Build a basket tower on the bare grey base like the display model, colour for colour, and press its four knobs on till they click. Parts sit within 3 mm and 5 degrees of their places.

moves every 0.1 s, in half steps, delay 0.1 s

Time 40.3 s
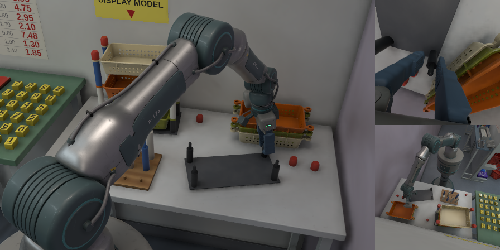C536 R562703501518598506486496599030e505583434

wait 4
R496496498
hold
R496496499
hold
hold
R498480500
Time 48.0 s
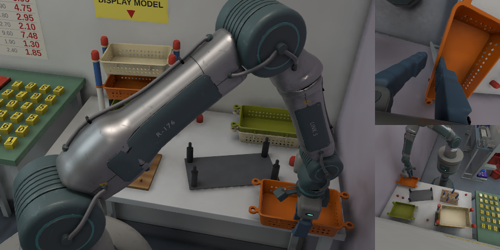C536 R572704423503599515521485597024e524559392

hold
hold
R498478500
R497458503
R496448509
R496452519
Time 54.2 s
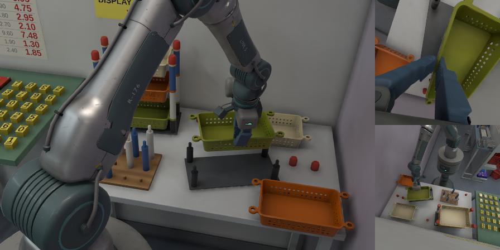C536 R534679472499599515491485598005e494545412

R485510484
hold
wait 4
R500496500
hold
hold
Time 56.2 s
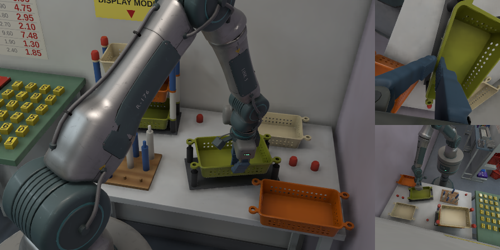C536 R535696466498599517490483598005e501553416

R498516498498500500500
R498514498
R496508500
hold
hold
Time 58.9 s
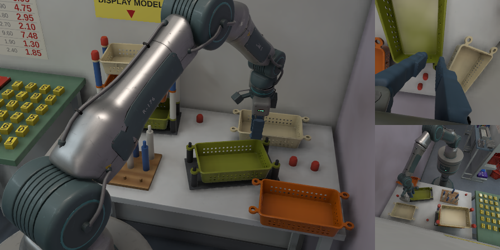C536 R553684498502599512515488598024e503568427

R507506515
R501500504502502498500
hold
R498496498
B501499500
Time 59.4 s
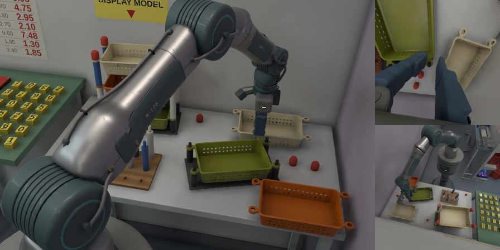C536 R556686502502599512519488598024e504573429

B508494500
B520485500
B531476500
B535473501
B531475501
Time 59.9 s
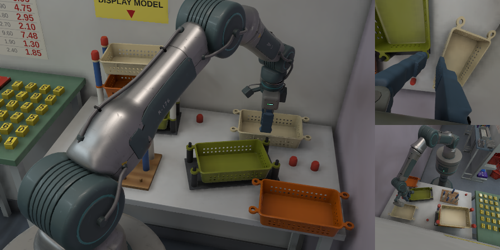C536 R564686507503599512518488598024e513574434

B521484500
hold
hold
hold
hold
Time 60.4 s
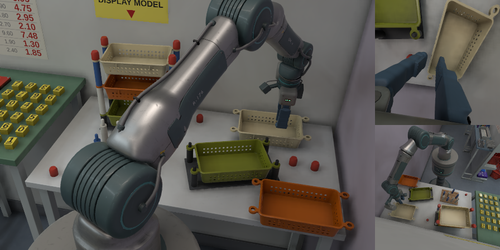C536 R574686511502599512518488598024e523572438

hold
hold
hold
R497500496
R497506496
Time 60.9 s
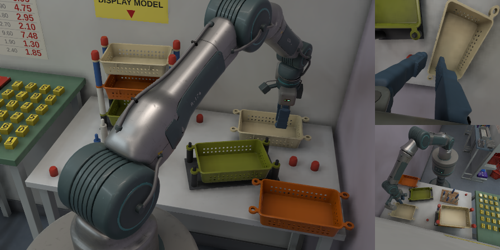C536 R574686512502599512518488598024e523573438

R497514496
R498518498
hold
hold
R498496498
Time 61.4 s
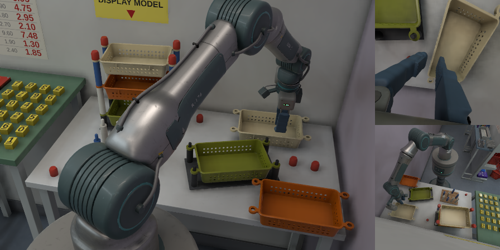C536 R575690511502599512518488598024e523575439

hold
R498502498
R497524496
R497548496
R498558498
R498550502
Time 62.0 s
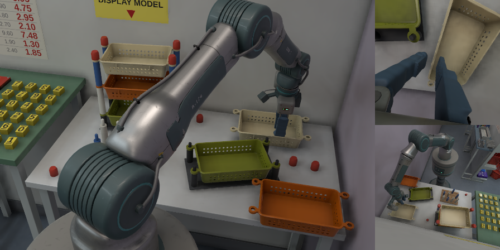C536 R574695511502599512518488598024e524578440

R498536502
R498520500500500500476
R497506496
R497500494
R497498494
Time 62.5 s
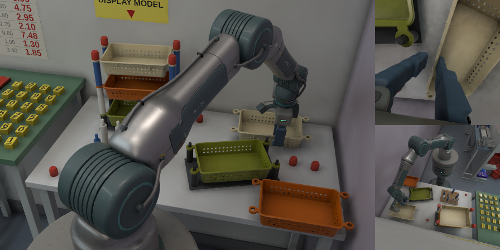C536 R574704511502599512518488598016e526584442

hold
hold
hold
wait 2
R506488497
R516478497
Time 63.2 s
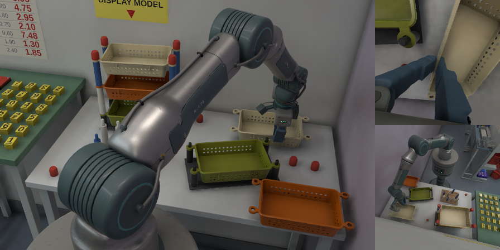C536 R574704511502599512518487598005e526584442

R538474495500502500500
R559478491502504500500
R576480491504504499500
R578482494504502499500
R560486504503502497500
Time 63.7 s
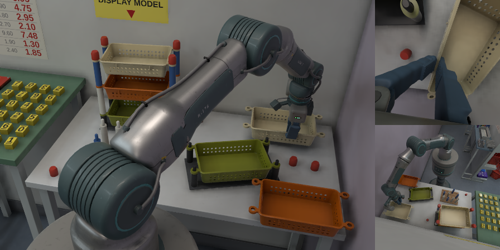C536 R587699510502599512520487597005e531587439

R537492510503502497500
R515506511
R503518503
R496514499502500500500
R496502499
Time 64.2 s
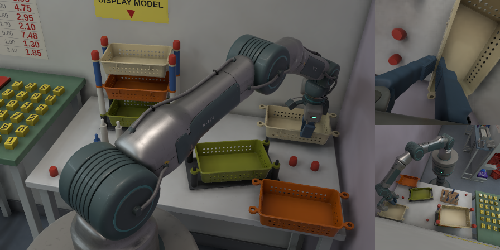C536 R597701511503599514521486597005e535597439

hold
hold
hold
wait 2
R495496497
hold
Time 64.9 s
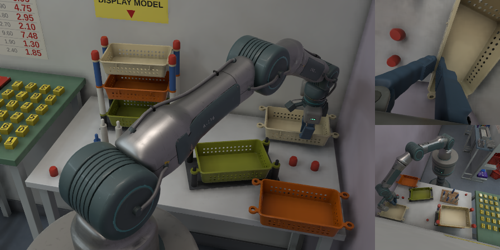C536 R596701511503599515521485597005e535597438

hold
hold
R498504498502500500500
R496510499
R495512497
R498510498
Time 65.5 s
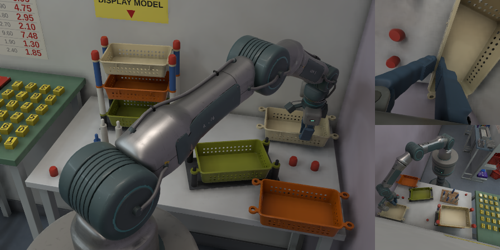C536 R596703511503599515521484596005e535597438

hold
hold
hold
R496496499500500500518
R496496501
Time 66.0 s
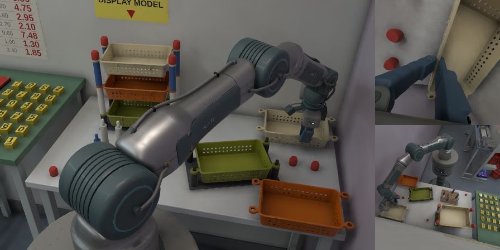C536 R596704511503599515521484596005e535599439

hold
hold
hold
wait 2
R498478500
R496456501500500498509
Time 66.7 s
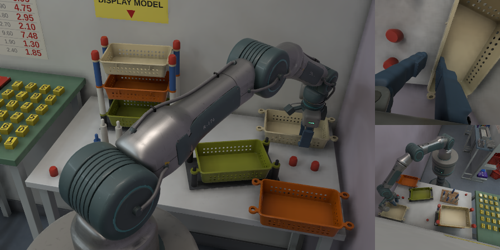C536 R596704512503599515521484596024e535599439

R487442499500498498500
R472440494498496500500
R449442491498492500500
R426444487498490498500
R409450483498490498500
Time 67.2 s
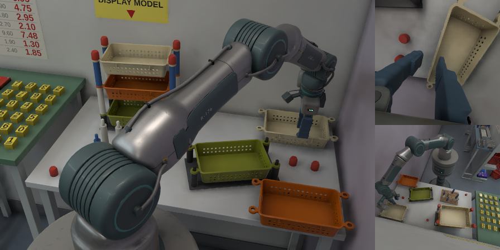C536 R591692511503599515518485597033e531585438

R401456480496490501500
R398462481494488501500
R397466482496488501500
R395470481496488500500
R396470479496486500500
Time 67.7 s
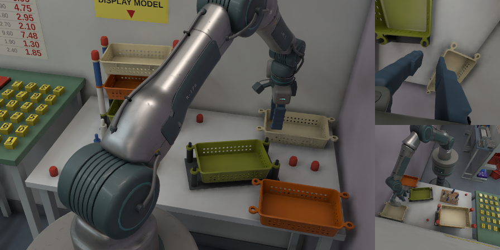C536 R566681506503599513508487599033e517562435

R397472481494486500500
R395476480494486500500
R394478481496486500500
R394478480496486500500
R395478480496486502500
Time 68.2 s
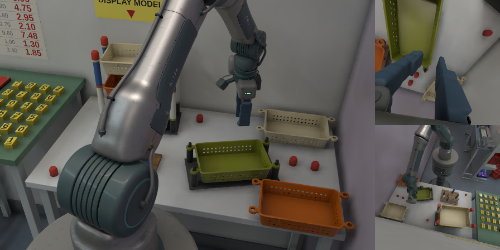C536 R538674501503600509495491599033e502547431

R395480479496486502500
R395482480496488502500
R395484481496488502500
R396484481496486501500
R394486480496486501500
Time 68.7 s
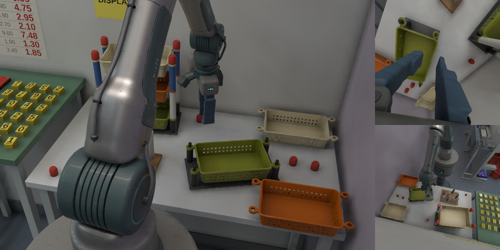C536 R510670496502600506483494598033e487538427

R394488479496486501500
R396488479496486501500
R396490478495488503500
R394492479497488503500
R396494479497488503500
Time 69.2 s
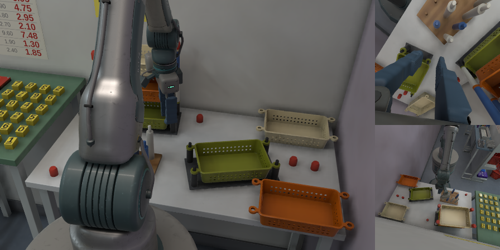C536 R482667491502600503471498596033e473533424

R397498479497490501500
R409504481497492501500
R427510484497492503500
R455518489
R481520494499498502500
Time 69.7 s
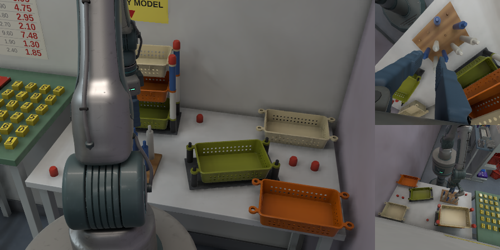C536 R457668486501600500462500593033e462532423

R494512498
hold
R501498498
hold
hold
hold
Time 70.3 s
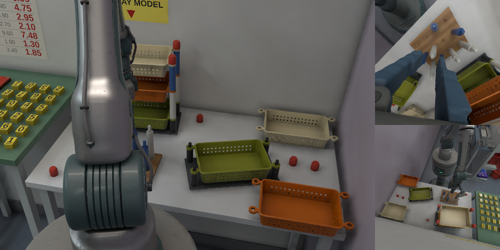C536 R454671486500600500461500592033e460534425

R503498497
R504498495
R504498495
hold
hold
R501520498
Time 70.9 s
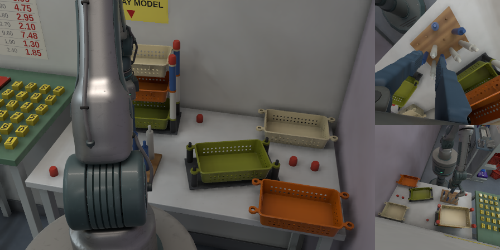C536 R454671485500600500461500592033e460534425

R503544499
R503566499
R501574498
R500568496
R502552496
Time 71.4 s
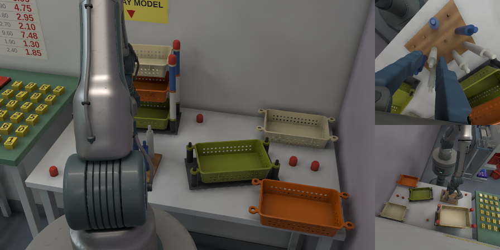C536 R455686486500600499461501592033e460540433

R502532496
R502518496502500501477
hold
R502498494
hold
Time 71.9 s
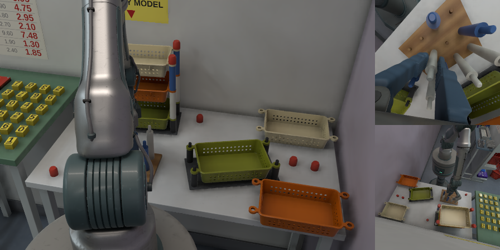C536 R455693485500600500461500592020e459546439

hold
hold
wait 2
R502478496
R502454496500498500500
R503430493500494500500
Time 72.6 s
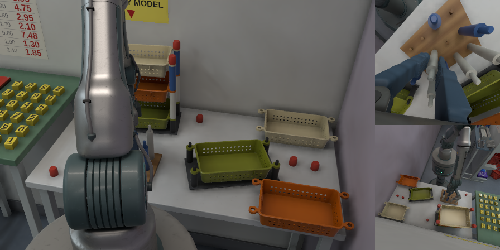C536 R455690485500600500461500592019e460544438

R508418486500488500500
R521414468500480500500
R535418450500474500500
R549428433498468499500
R559440424498464499500
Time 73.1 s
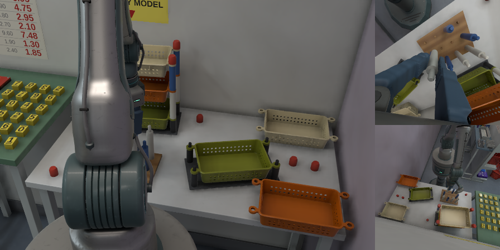C536 R460670477500600501446499584019e463531421

R572452423498464499500
R582462429498464499500
R588474450499464499500
R592484472499466499500
R601498499499466498500
